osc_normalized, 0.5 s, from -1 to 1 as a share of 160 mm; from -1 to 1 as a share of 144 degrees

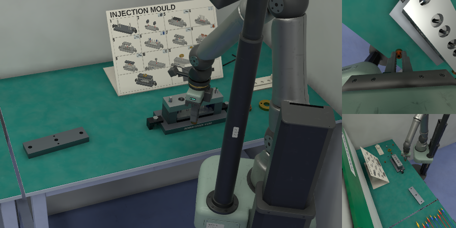R 261 255 93, 0 0 -100, 98 -20 0, 12. Base. Camera -1151 245 1173, 79 5 -61, 11 -99 7

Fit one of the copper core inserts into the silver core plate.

[0.447, 0.274, 0.271, 0.001, 0.000, -0.027, 1.00, 0.000, 0.000, 0.000]
